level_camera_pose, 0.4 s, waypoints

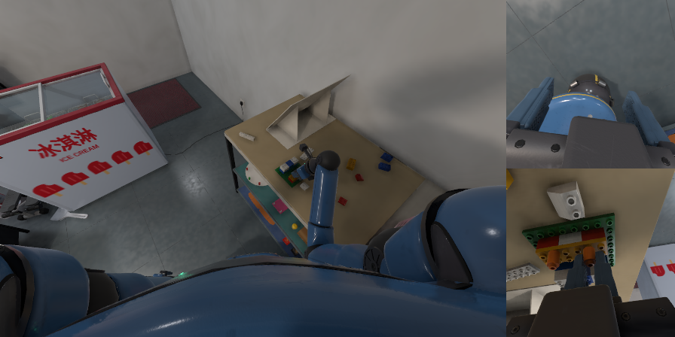R 202 673 410, -24 91 34, -80 1 -59, 14. L -460 1080 -31, 0 100 0, 6 0 100, 94. Base. Camera 1582, 0 84 54, 100 0 0
R550668353476591534420501441014 L385770242500600500506500600094 B500500500

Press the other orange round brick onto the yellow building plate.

R550671353476591533420500441006
